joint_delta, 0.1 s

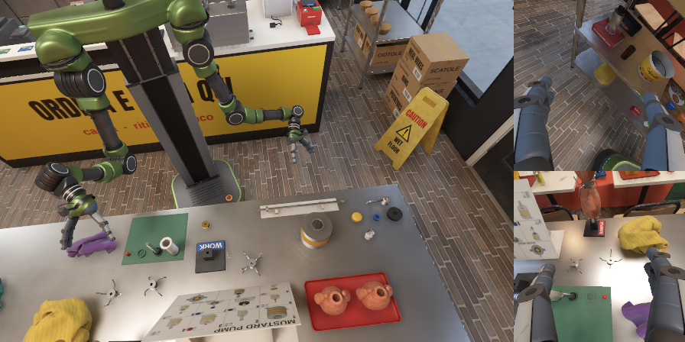R joints 27 11 132 50 -96 85, 576 -355 1064, 76 -20 -62, -25 -97 0, 126, tips 0 -75 146, 12 74 147, -12 74 147. L joints 80 8 71 66 -108 25, 346 584 716, 75 7 -66, 34 -89 29, 126, tips 0 75 145, 12 -74 147, -12 -74 147. Torso joints 569. Base. Camera 1073 107 1830, -55 15 -82, 38 92 -8

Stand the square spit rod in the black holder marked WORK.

R500499499500500499500 L462476564507532591489t500490500i500510500m500510500 B500500500
